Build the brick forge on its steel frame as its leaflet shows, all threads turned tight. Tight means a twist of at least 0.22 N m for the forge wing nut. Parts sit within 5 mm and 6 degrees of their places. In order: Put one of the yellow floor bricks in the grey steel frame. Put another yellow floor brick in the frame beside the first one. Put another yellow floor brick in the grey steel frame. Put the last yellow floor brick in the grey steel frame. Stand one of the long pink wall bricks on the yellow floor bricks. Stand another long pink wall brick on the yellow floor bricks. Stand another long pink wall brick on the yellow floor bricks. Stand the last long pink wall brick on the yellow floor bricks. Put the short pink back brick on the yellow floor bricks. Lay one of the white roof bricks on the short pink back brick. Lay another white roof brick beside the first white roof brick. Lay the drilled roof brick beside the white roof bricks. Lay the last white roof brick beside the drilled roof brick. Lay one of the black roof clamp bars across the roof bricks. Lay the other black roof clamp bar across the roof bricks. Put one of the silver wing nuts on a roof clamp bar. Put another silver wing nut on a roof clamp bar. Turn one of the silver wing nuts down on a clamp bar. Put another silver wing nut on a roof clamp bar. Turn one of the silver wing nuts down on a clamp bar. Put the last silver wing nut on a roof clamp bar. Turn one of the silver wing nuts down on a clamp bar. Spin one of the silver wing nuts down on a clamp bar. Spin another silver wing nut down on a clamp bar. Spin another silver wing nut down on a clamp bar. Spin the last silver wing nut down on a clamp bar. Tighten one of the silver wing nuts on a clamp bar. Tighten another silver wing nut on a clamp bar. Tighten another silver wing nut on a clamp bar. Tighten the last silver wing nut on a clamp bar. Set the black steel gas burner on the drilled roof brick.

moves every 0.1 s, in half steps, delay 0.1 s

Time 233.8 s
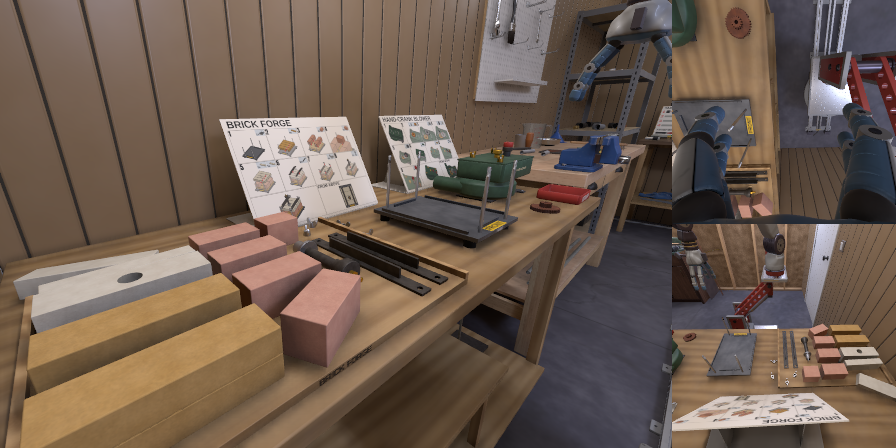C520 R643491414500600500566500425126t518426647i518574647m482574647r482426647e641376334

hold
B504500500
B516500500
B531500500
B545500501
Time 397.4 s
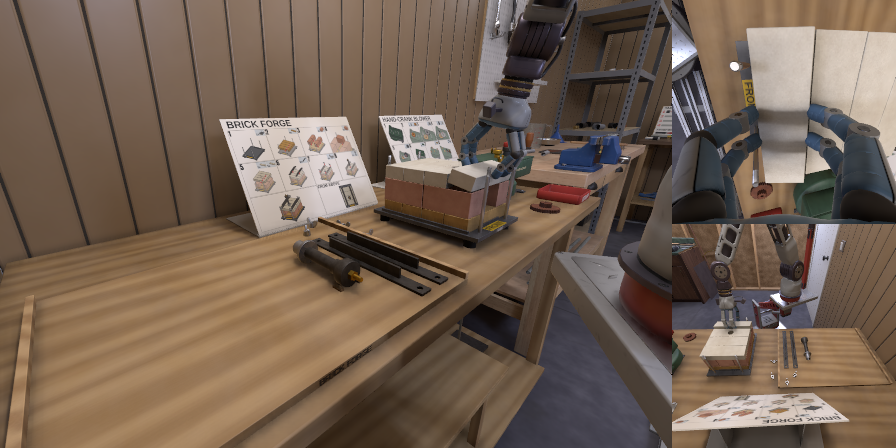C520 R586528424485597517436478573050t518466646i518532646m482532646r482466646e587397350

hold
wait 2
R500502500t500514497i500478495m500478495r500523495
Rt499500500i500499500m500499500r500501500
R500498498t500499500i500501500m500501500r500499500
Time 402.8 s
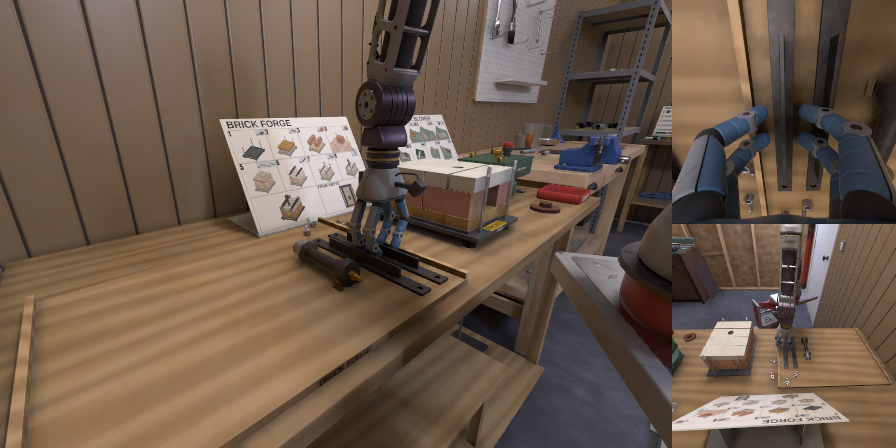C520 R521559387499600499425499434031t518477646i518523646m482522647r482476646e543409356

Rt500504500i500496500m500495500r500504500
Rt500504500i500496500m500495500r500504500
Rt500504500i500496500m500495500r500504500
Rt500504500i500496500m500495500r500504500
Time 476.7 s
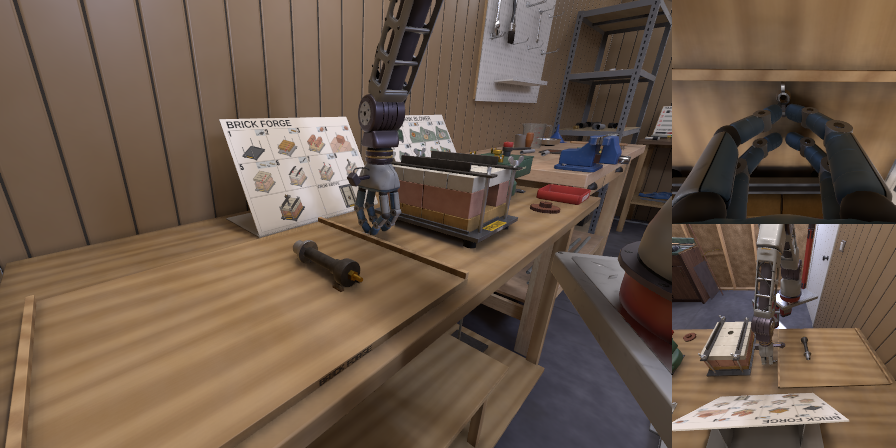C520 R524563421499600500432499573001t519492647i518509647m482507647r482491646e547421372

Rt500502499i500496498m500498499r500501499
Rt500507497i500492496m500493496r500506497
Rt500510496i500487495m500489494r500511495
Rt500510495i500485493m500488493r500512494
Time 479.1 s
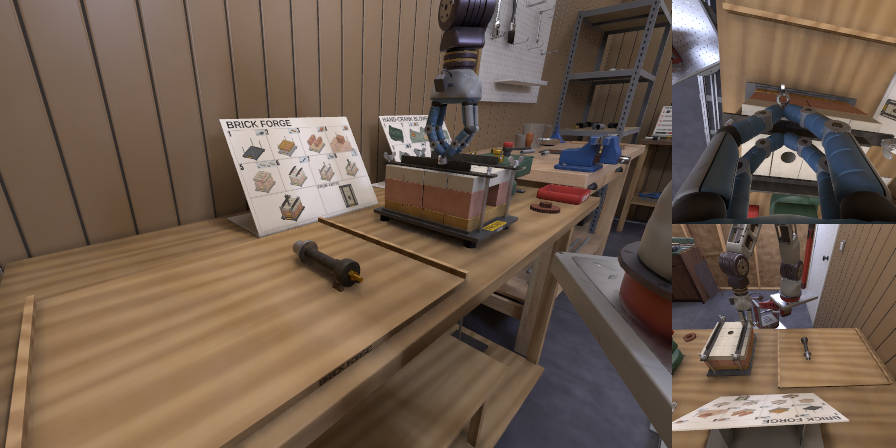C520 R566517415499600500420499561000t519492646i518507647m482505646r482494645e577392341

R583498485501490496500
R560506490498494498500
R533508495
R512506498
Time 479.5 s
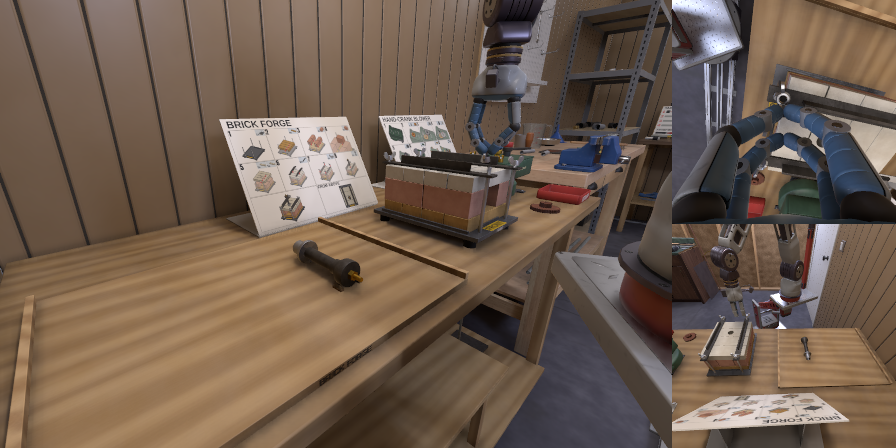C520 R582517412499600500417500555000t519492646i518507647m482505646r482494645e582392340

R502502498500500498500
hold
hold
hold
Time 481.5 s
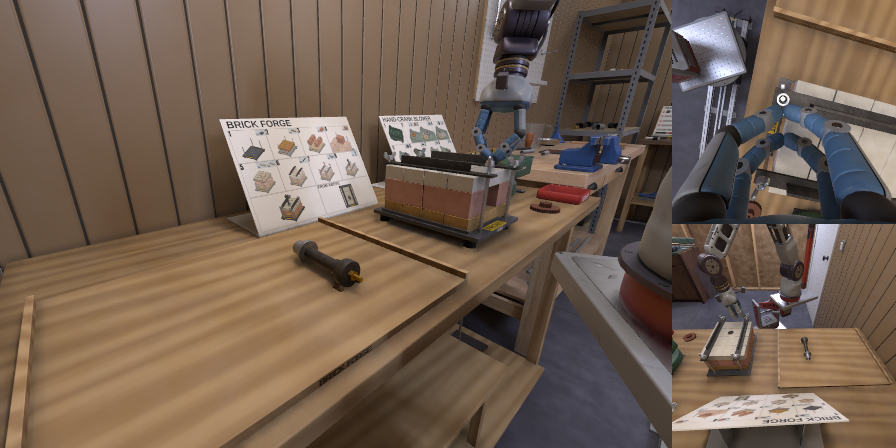C520 R583521412487598483416498554000t519492646i518507647m482505646r482494645e586397351

R498508502500488500500
R496508501500486500500
R495508503500484500500
R495508503500482500500
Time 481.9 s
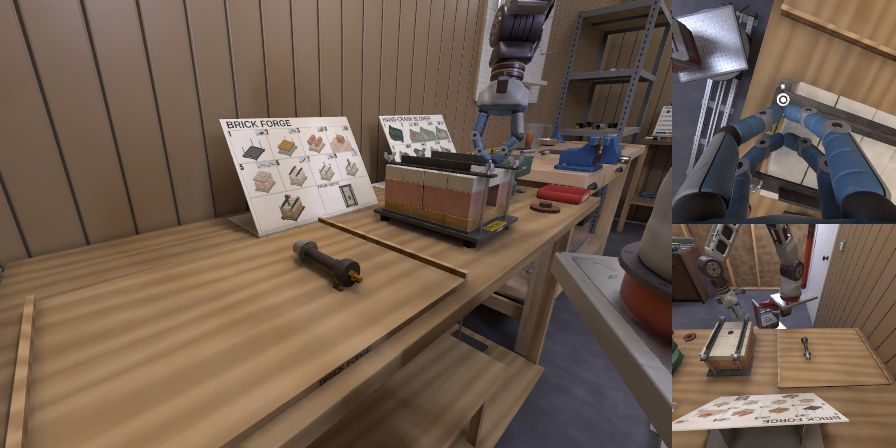C520 R582523413489598482410498544000t519492646i518507647m482505646r482494645e585398353

R496508501500482500500
R496506501502486500500
hold
R500502500500498500500
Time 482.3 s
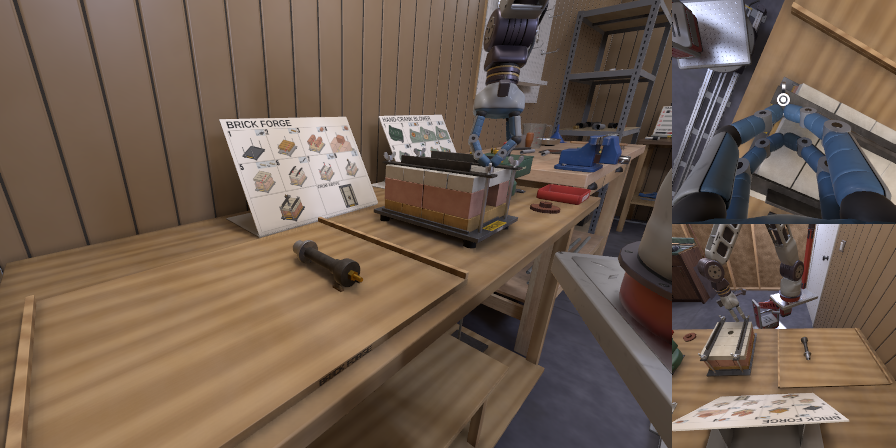C520 R582523413490598481406497535000t519492646i518507647m482505646r482494645e584399353

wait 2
Rt500505498i500493497m500494497r500506497
Rt499500500i500499500m500499500r500501500
Rt500499500i500501500m500501500r500499500
hold
Rt500499500i500501500m500501500r500499500
Rt500499500m500501500
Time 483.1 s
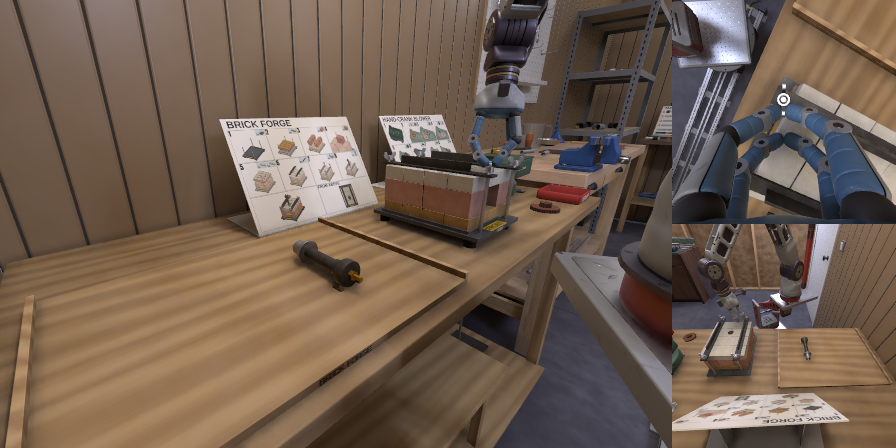C520 R582524413490598481406498535003t519490647i518509647m482507646r482492646e584399354

Rt500495500i500505500m500505500r500496500
Rt500493500i500508500m500509500r500492500
hold
hold
Rm500503501
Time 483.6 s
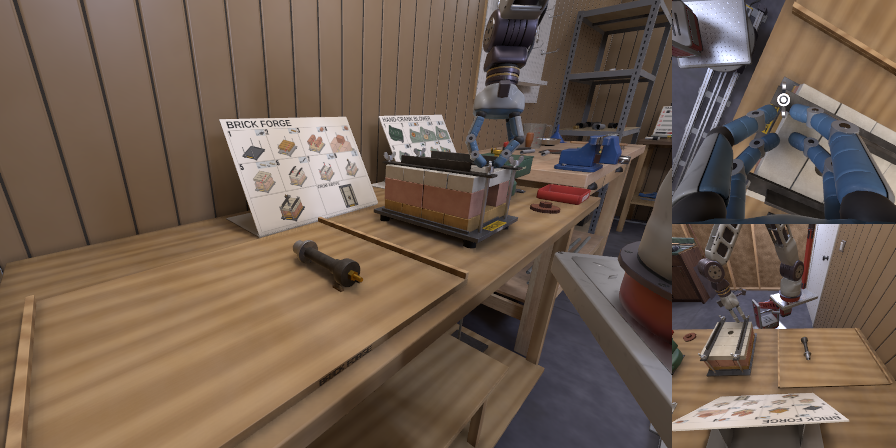C520 R582524413490598481406498535017t519484647i518516647m482515646r482485646e584399354

hold
R498498498502500498500m500501500
R495496491507502497500
R493492483513502494500
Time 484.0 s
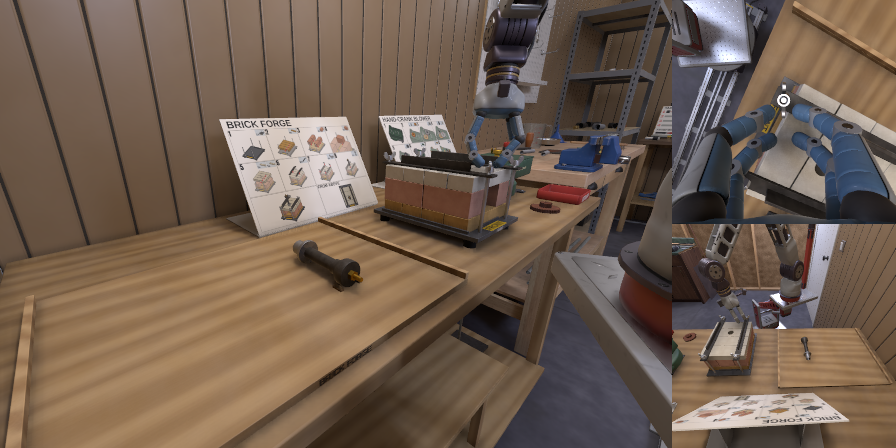C520 R581523412491598483407498536018t519483647i518517647m482517647r482484646e584398352

R490488474517502493500
R487484469520504491500
R489484470522504489500
R490488476517502493500
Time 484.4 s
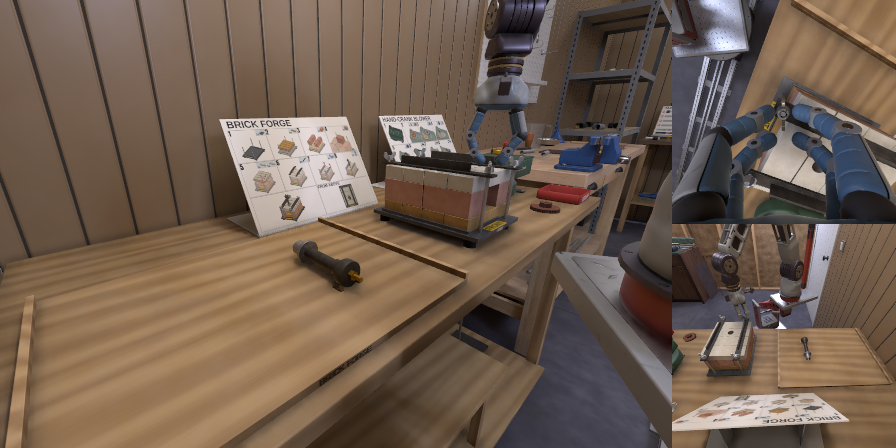C520 R579520407498600498407499538018t519483647i518517647m482517646r482484646e581391339

hold
hold
R500500500
hold
R500508500500502500500t500504500i500495499m500497500r500502500
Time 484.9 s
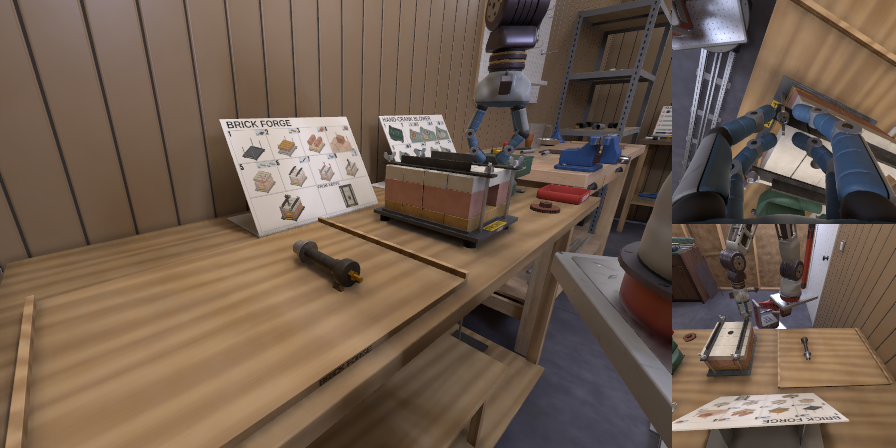C520 R579520405499600501407499538018t519483647i518517647m482517646r482484646e580390336

R502524500t500505500i500494499m500496500r500504500
R502526500498496500500t500505500i500494500m500496500
R500514500498488500500t500505500i500495500m500495500r500504500
R500502500500486500500t500505500i500495500m500495500r500504500
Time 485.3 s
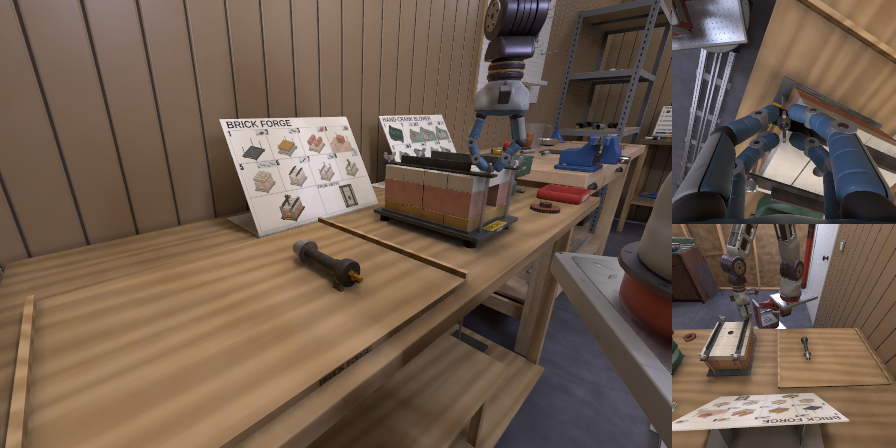C520 R579524406499600500406499535006t519489647i518511647m482512646r482487646e580391340

Rt500505500i500495500m500495500r500504500
Rt500505500i500499500m500495500r500504501
Rt500501500m500495500r500499500
R500500500500524500500t500506497i500489496m500493497r500508497
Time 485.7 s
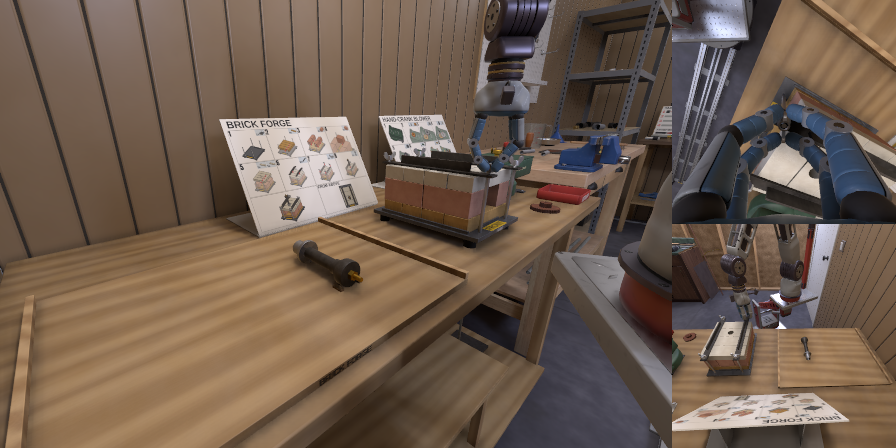C520 R579523405499600501405499532002t519493647i518511648m482508647r482490647e580391340

R498500500500568500500t500516491i500474486m500479488r500522488
R498500500498598500500t500525484i500463476m500467477r500534478
R500500500498606500500t500527482i500462473m500465474r500535475
R500500500500608500500i500463474m500465475r500534477
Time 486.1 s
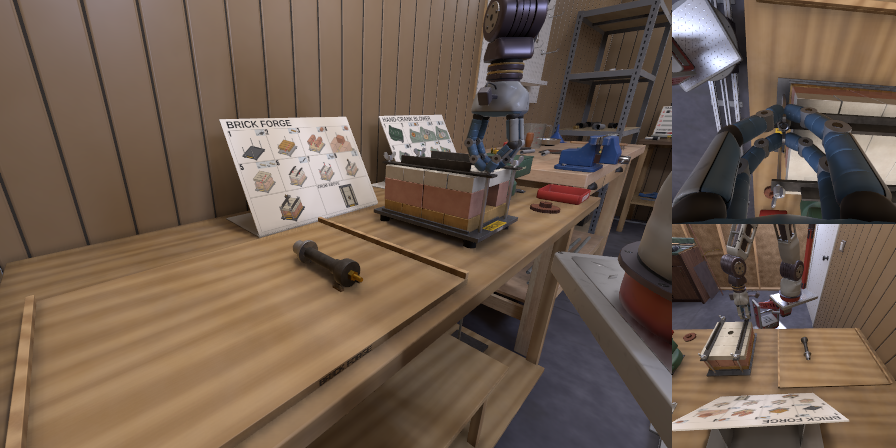C520 R579524405499600500442500582000t519494646i518508646m482506646r482493645e580392340

R500498500500608500500t500526483
R500498502500608500500
R500498502500608500500
R500498500500608500500
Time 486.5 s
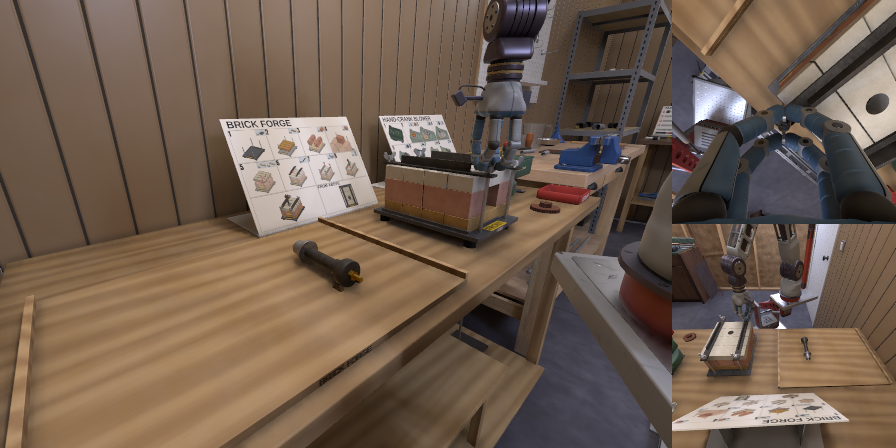C520 R579524406499600500520500598000t519494646i518508646m482506646r482492645e580392340

R500498500500610500500
R500498502500610500500
R500498502500608500500
R500498500500608500500
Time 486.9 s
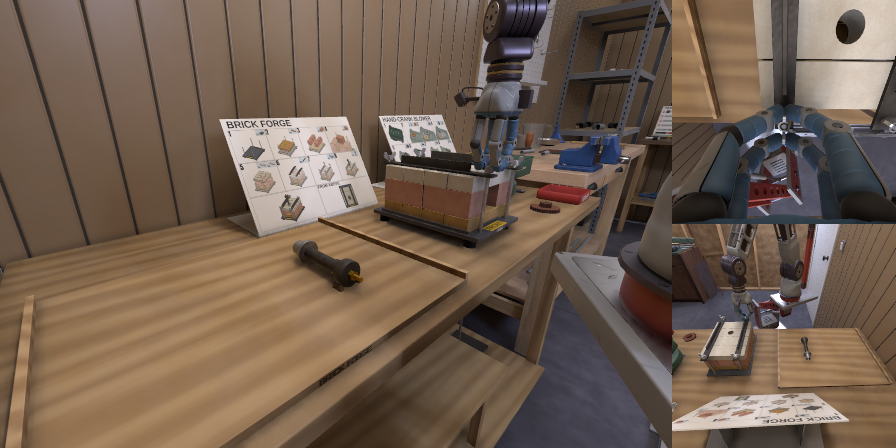C520 R579524406500600500585500552000t519494646i518508646m482506646r482493645e580392340

R500498500500608502500
R500498500500608502500
R500498500498608500500
R500498500498608500500
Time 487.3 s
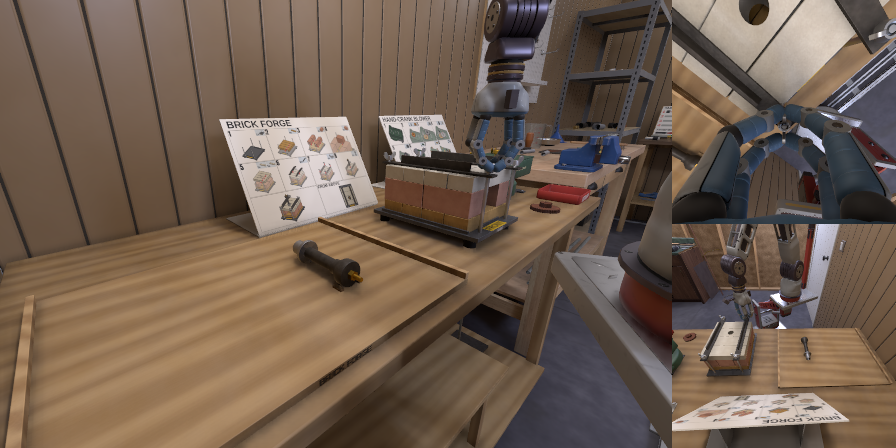C520 R579524406499600500596501473000t519494646i518508646m482506646r482493645e580392340

R500498500500608500500
R500498500500608500500
R500498500498608500500
R500498500498584500500
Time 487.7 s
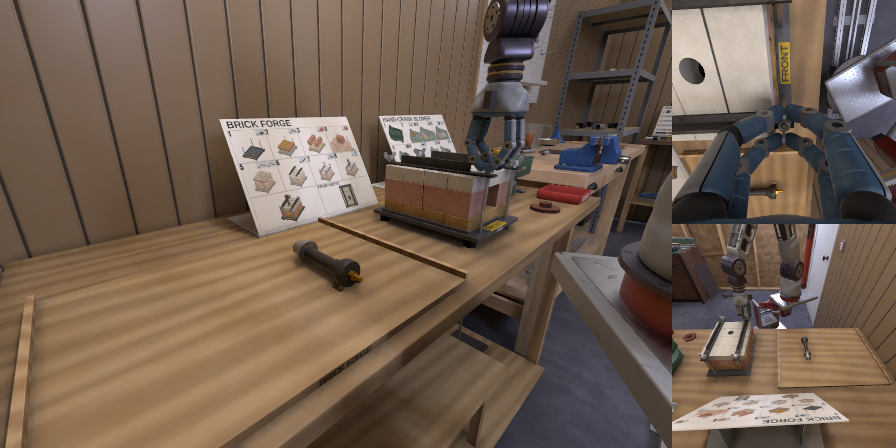C520 R579524406500600500547500412000t519494646i518508646m482506646r482493645e580392340

R500498500500542500500
hold
hold
hold
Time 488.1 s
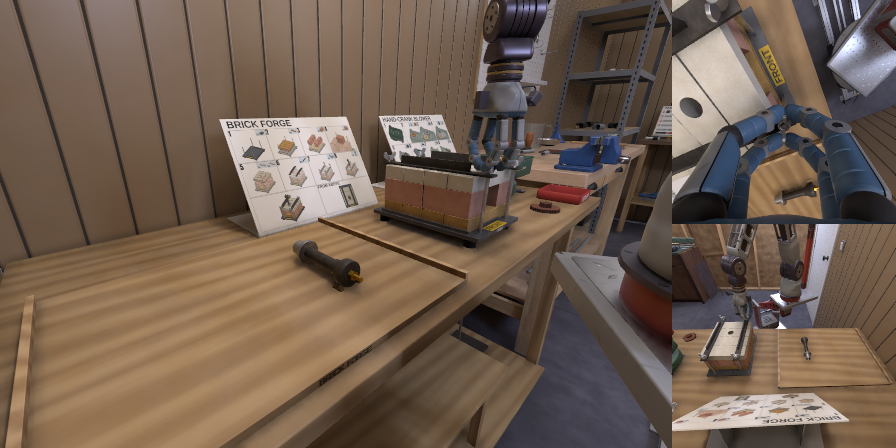C520 R579524406500600500530500405000t519494646i518508646m482506646r482492645e580392340

hold
hold
R500496500
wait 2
R500494500t500514493i500479490m500481490r500518491
Rt500499500i500499500m500499500r500501500
R500492500i500501500m500501500r500499500
R500490500
R500486500t500500499i500500499m500500499r500500499
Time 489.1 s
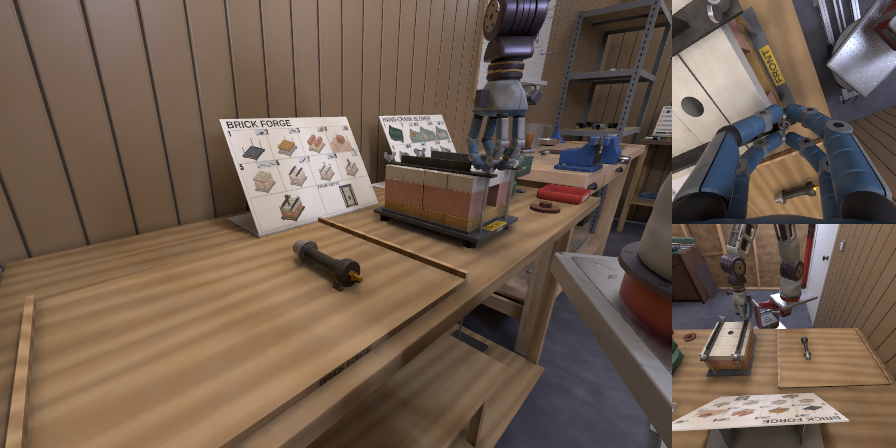C520 R579523406500600500530501405002t519492647i518510647m482508647r482490646e580391339

R500482500i500500499m500500499r500500499
R500474500t500495499i500504499m500504499r500496499
R500470500t500492500i500507499m500508500r500492500
R500470500t500493501i500506500m500507501r500493501
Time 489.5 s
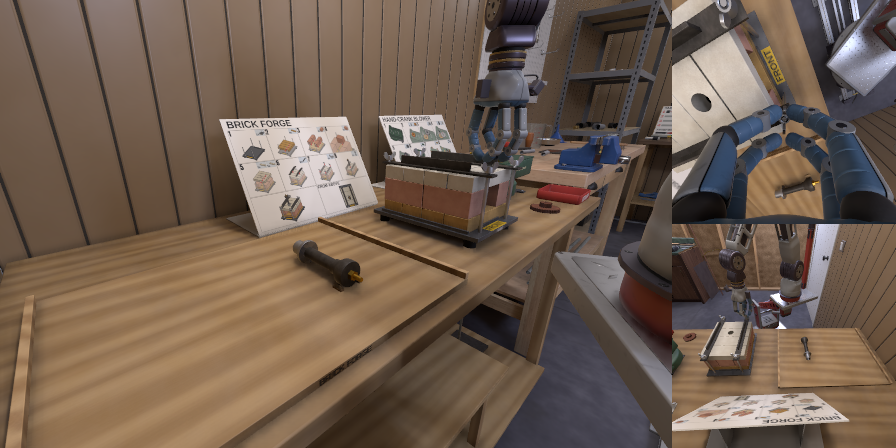C520 R579517406500600500530501405009t519488646i518513646m482512646r482487645e580390335

R500472500t500496501r500497502
R500484500r500499501
R500496500m500501500
hold
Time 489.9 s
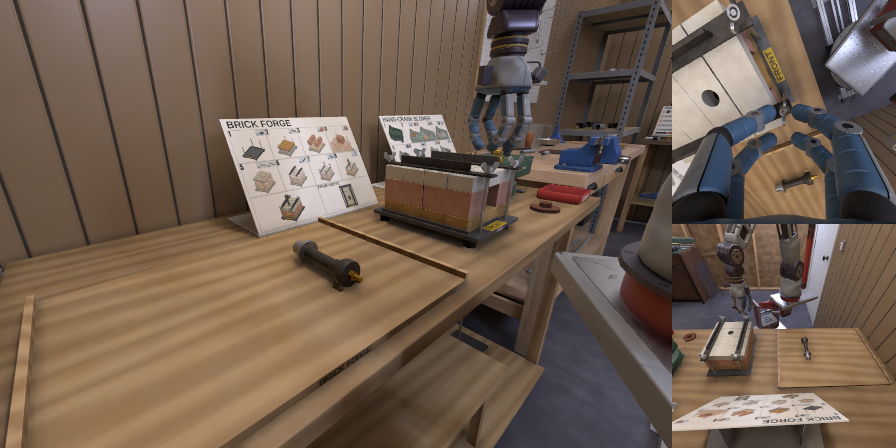C520 R579514406499600500530501405016t519484647i518516646m482516646r482483647e581389333

Rm500501500
hold
hold
hold
R500502500
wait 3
Rt500503500i500500501m500500501r500501501
Rt500517500i500496502m500500504r500500504
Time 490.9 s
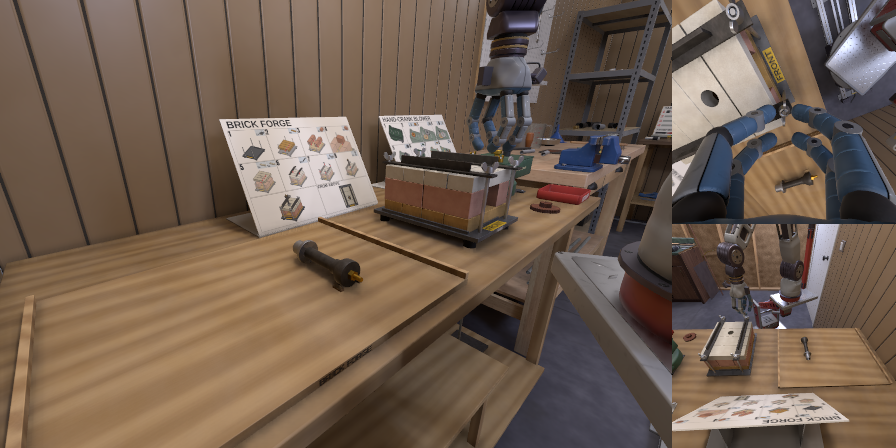C520 R579514406499600500530500405016t519484647i518516646m482516646r482483647e581389333

Rt500536496i500498507m500501508r500499508
Rt500547488i500499508m500493507r500507507
Rt500538485i500494505m500491504r500509504
Rt500527484i500489501
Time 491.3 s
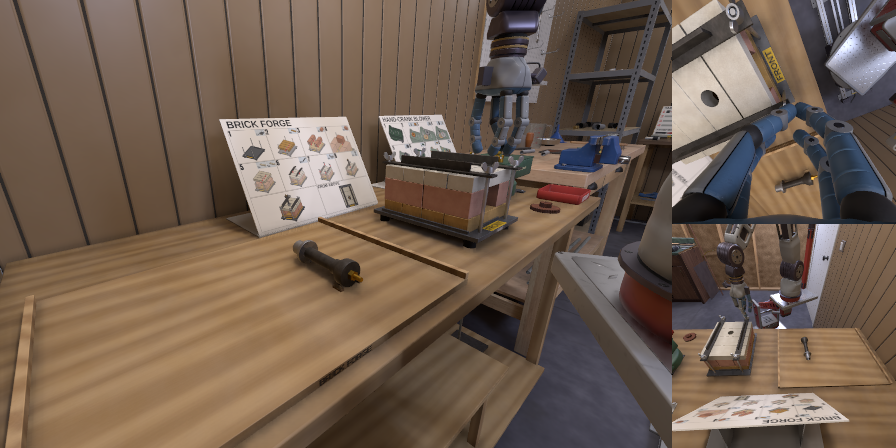C520 R579514406499600500530500405000t519517646i518526656m482516655r482484655e581389333

Rt500518487i500486500
Rt499507494i500490500m500497499r500503499
Rt497503496i500476491m500492492r500508492
Rt490492500i500475475m500496476r500504476
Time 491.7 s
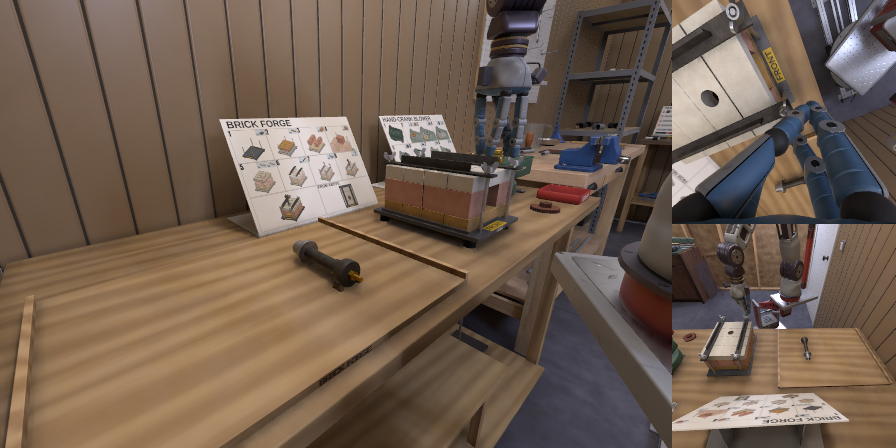C520 R579514406499600500530500405000t518521644i518531658m482508655r482492655e581389333

Rt485483501i500482458m500499460r500501461
Rt487480502i500487457m500504460r500495461
Rt494488501m500504478
Rt496493500i500503492
